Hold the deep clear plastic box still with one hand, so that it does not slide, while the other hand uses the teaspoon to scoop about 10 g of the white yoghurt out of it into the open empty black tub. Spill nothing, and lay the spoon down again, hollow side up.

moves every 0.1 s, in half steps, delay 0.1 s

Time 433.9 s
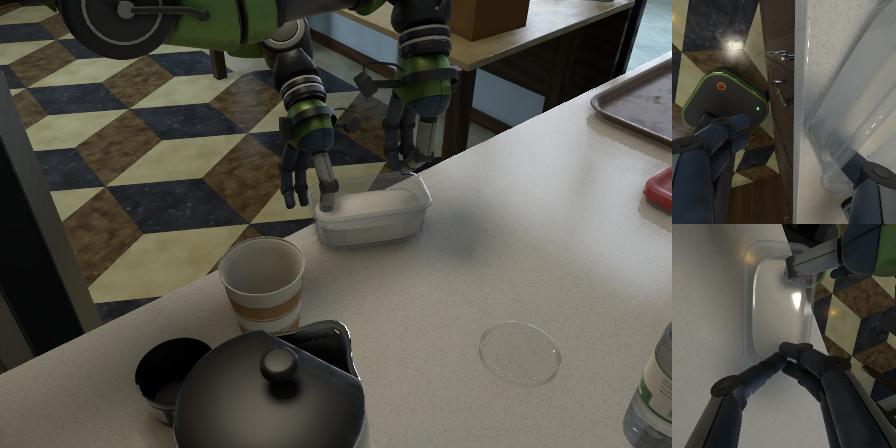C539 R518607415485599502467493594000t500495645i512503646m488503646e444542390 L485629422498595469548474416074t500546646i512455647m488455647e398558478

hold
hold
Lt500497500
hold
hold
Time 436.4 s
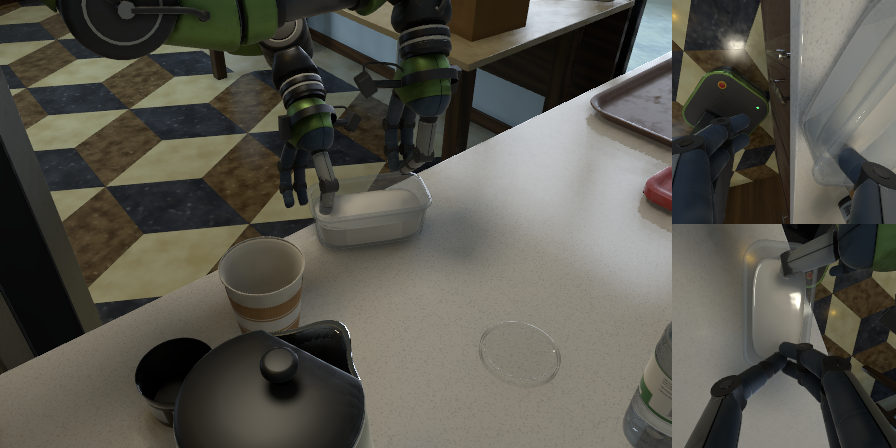C539 R518607415485599502467494594000t500495645i512503646m488503646e444542390 L485628420498595470548475416075t500547646i512455647m488455647e398558478

hold
hold
hold
hold
hold
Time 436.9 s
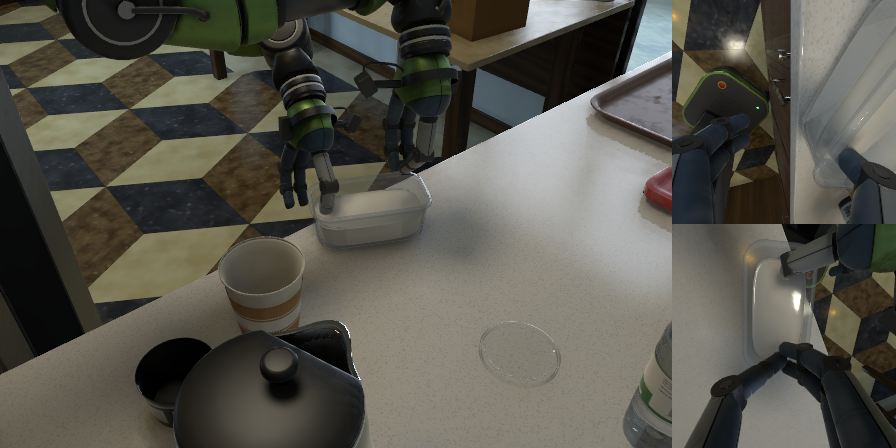C539 R518607415485599502467494594000t500495645i512503646m488503646e444542390 L485628420498595470548475416075t500547646i512455647m488455647e398558478

L498502499
L498504499
L498508499
L498508499
L498506499
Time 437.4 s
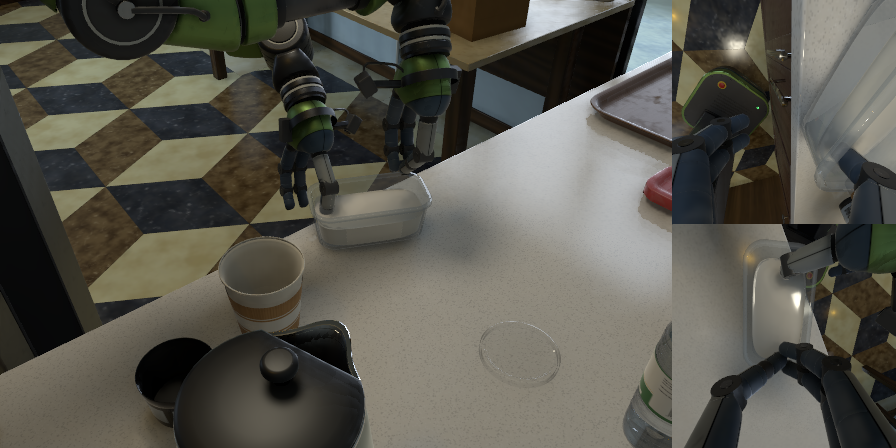C539 R518607415485599502467494594000t500495645i512503646m488503646e444542390 L485629420498595470548475416075t500547646i512455647m488455647e399558478

hold
Lt500499500
hold
hold
Lt500498500
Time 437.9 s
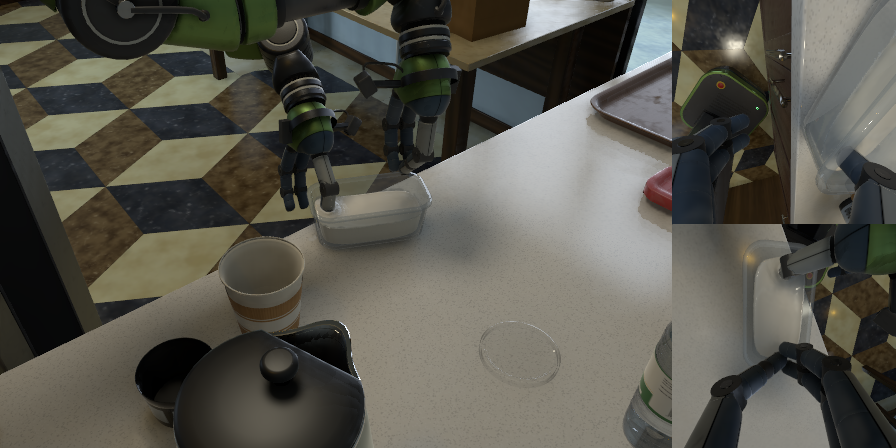C539 R518607415485599502467494594000t500495645i512503646m488503646e444542390 L485629420498595469548474416076t500547645i512455647m488455647e399558478

hold
hold
hold
hold
hold
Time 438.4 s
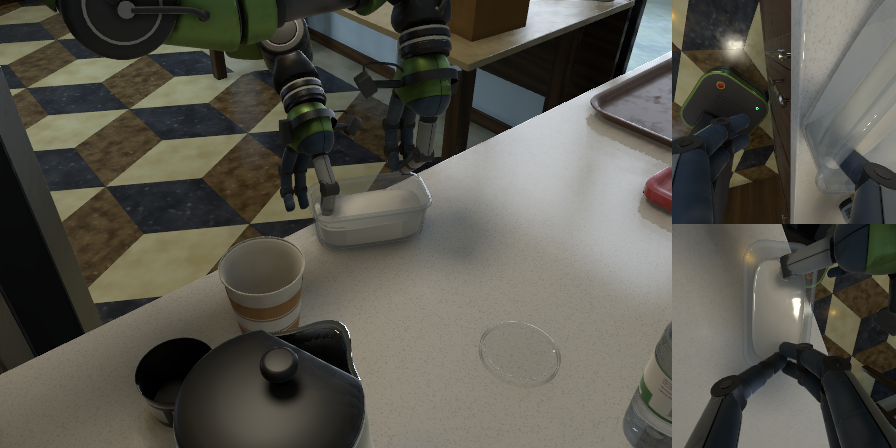C539 R518607415485599502467494594000t500495645i512503646m488503646e444542390 L485629420498595469548474416075t500547645i512455647m488455647e399558478

hold
Lt500498501
hold
hold
hold
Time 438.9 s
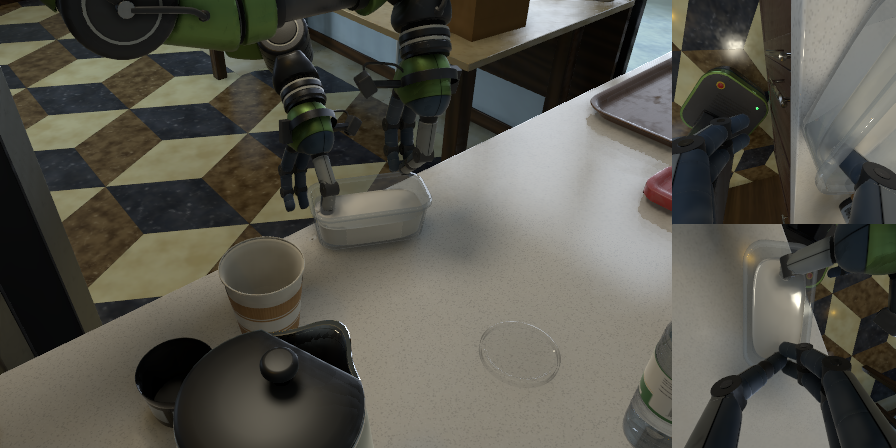C539 R518607415485599502467494594000t500495645i512503646m488503646e444542390 L485629420498595469548474416075t500547646i512455647m488455647e399558478

hold
Lt500497500
L496502500
hold
hold
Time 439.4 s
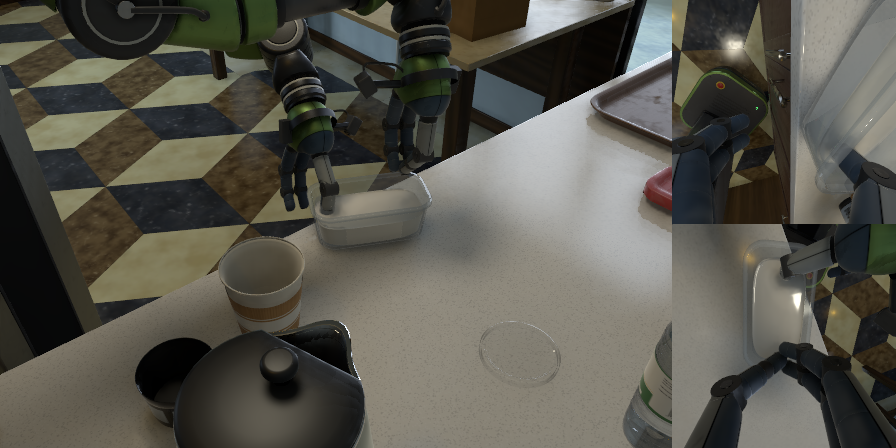C539 R518607415485599502467494594000t500495645i512503646m488503646e444542390 L485629420498595469548474416075t500547646i512455647m488455647e399558478

hold
hold
hold
hold
hold
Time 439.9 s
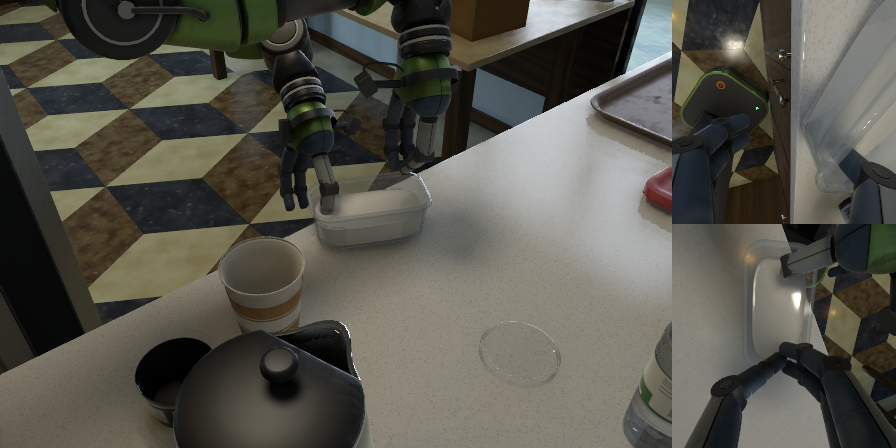C539 R518607415485599502467494594000t500495645i512503646m488503646e444542390 L485629420498595469548474416075t500547646i512455647m488455647e399558478

hold
hold
hold
L498492499
L498484499t500497499
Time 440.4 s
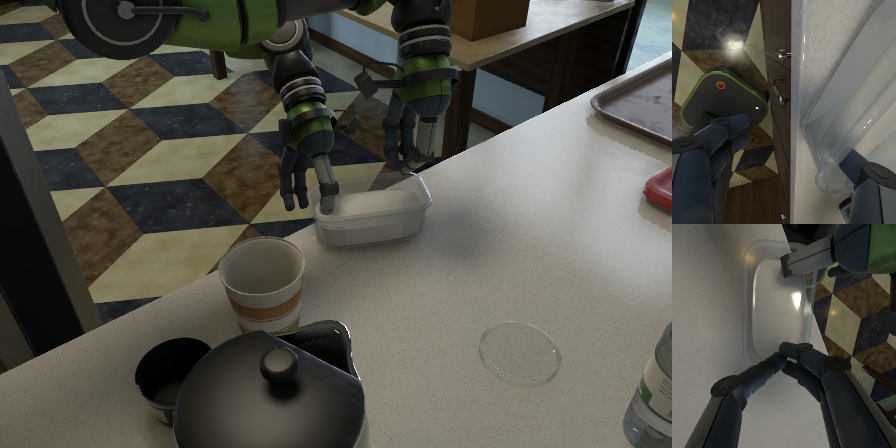C539 R518607415485599502467494594000t500495645i512503646m488503646e444542390 L485629420498595469548474416075t500547646i512455647m488455647e399558478

L500480500
L504482500t500501500
L511488501
L518492500t500503500
L513496500
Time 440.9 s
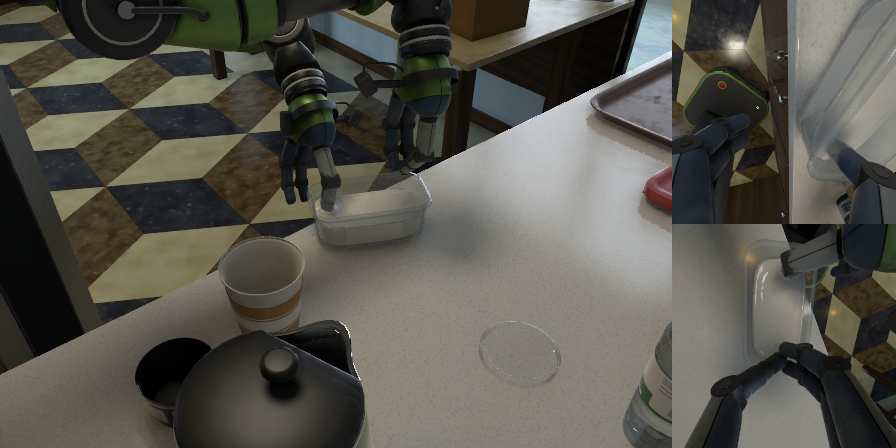C539 R518607415485599502467494594000t500495645i512503646m488503646e444542390 L486626421498595470548475416073t500545645i512455647m488455647e399558478

Lt500501500
hold
hold
hold
hold
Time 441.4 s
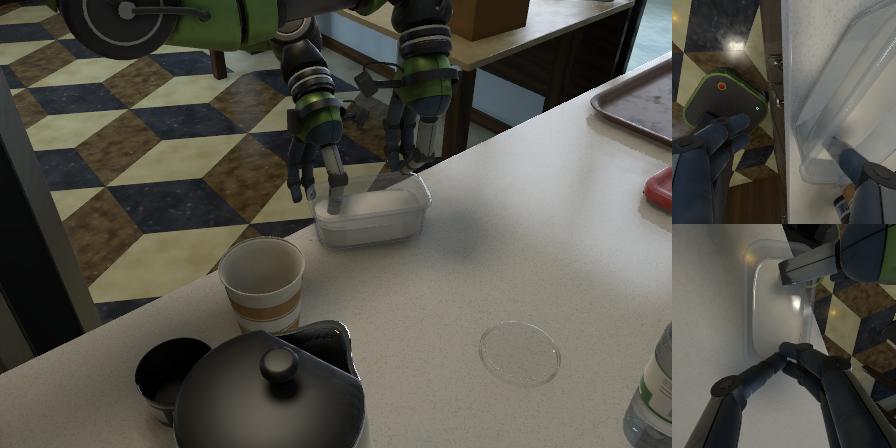C539 R518607415485599502467493594000t500495645i512503646m488503646e444542390 L488626421498595470548475416075t500547645i512455647m488455647e400558477

hold
hold
L498502499
L498504499
L498506499
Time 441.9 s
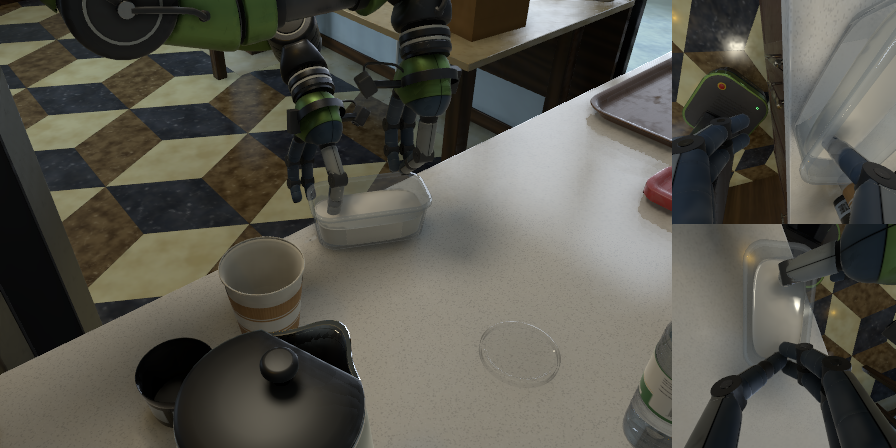C539 R518607415485599502467494594000t500495645i512503646m488503646e444542390 L488626421498595470548475416075t500547645i512455647m488455647e400558477

L498508499
L498508499
L498506499
L498506499
L498506499
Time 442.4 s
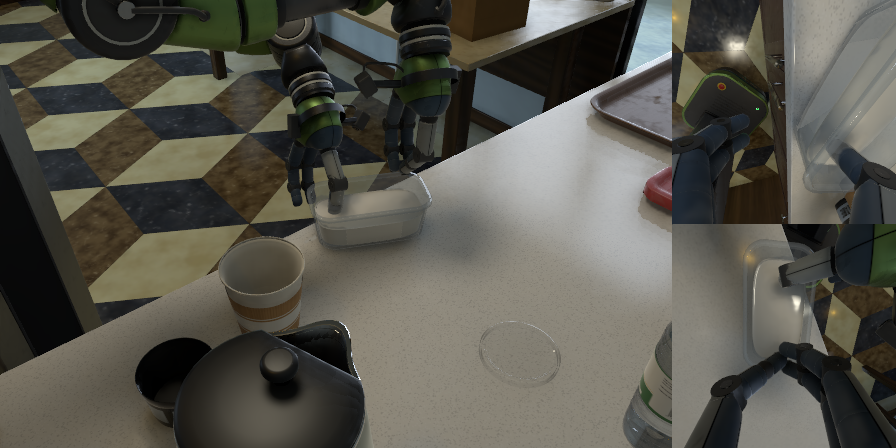C539 R518607415485599502467494594000t500495645i512503646m488503646e444542390 L488628421498595470548475416075t500547645i512455647m488455647e401558477

L498508499
L498508499
L498508499
L498506499
L498498499
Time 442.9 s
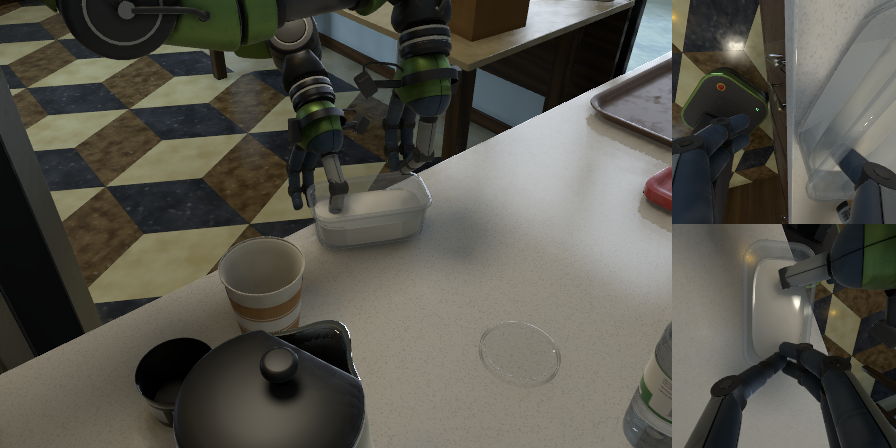C539 R518607415485599502467494594000t500495645i512503646m488503646e444542390 L488629421498595470548475416075t500547645i512455647m488455647e401558477

hold
hold
hold
hold
Lt500499500
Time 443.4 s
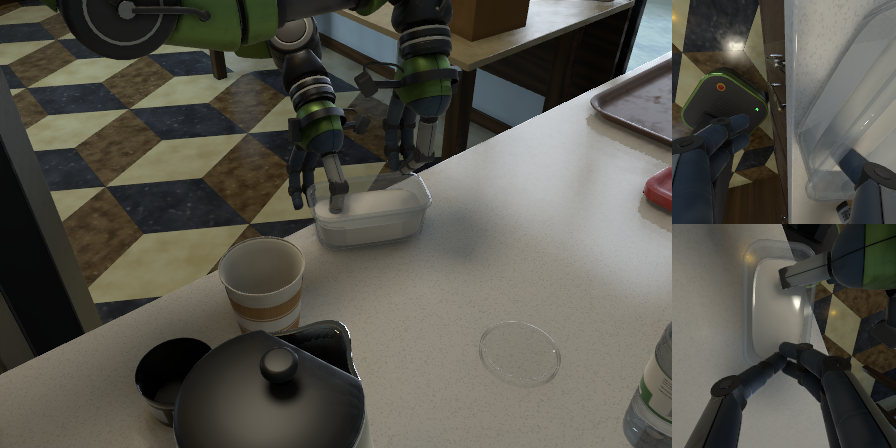C539 R518607415485599502467493594000t500495645i512503646m488503646e444542390 L488629421498595470548475416075t500547645i512455647m488455647e401558477

hold
hold
hold
hold
hold
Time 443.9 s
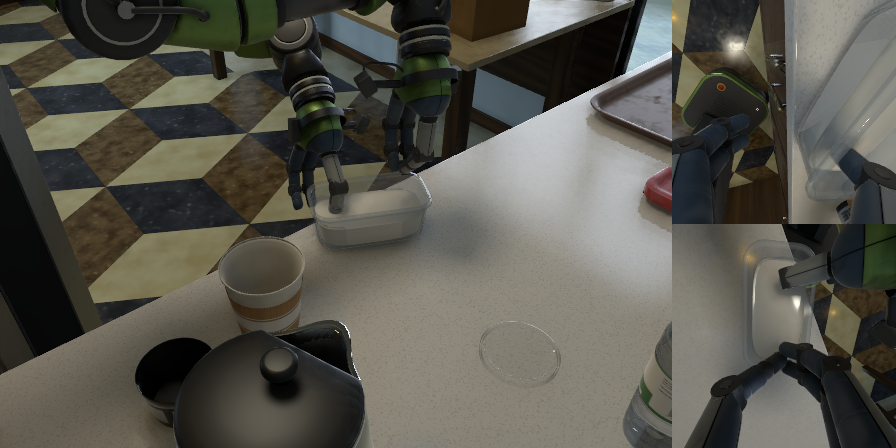C539 R518607415485599502467494594000t500495645i512503646m488503646e444542390 L488629421498595470548475416075t500547645i512455647m488455647e401558477

hold
hold
Lt500500501
hold
hold
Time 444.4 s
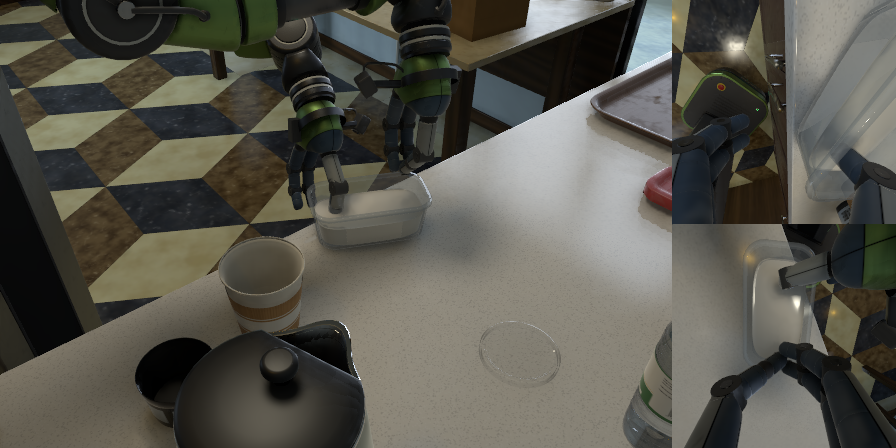C539 R518607415485599502467494594000t500495645i512503646m488503646e444542390 L488629421498595470548475416075t500547645i512455647m488455647e401558477

hold
hold
Lt500499500
hold
Lt500499499
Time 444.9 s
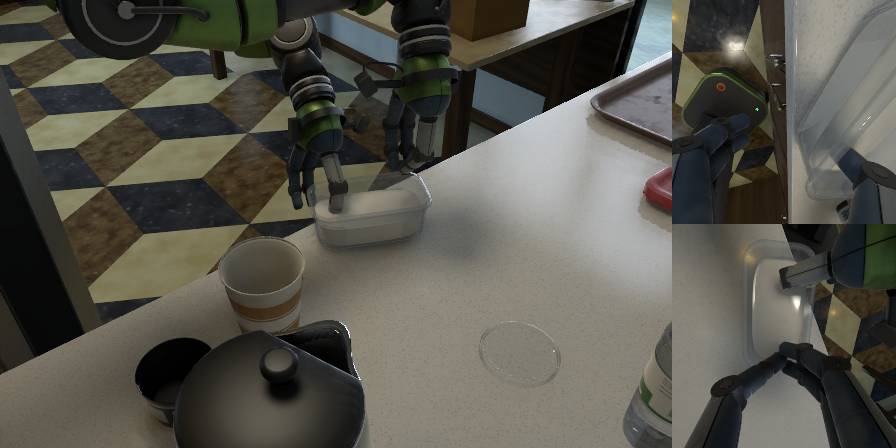C539 R518607415485599502467494594000t500495645i512503646m488503646e444542390 L488629421498595470548475416075t500547646i512455647m488455647e401558477

hold
hold
hold
hold
hold
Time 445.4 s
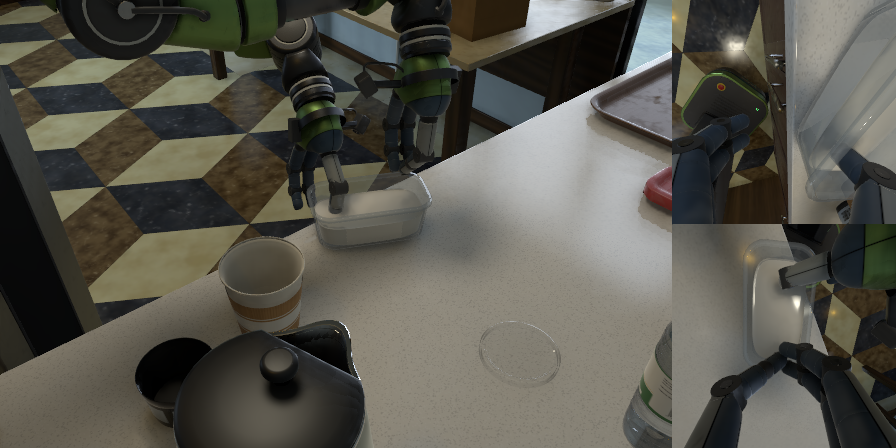C539 R518607415485599502467494594000t500495645i512503646m488503646e444542390 L488629421498595470548475416074t500546645i512455647m488455647e401558477

hold
hold
hold
Lt500500501
hold
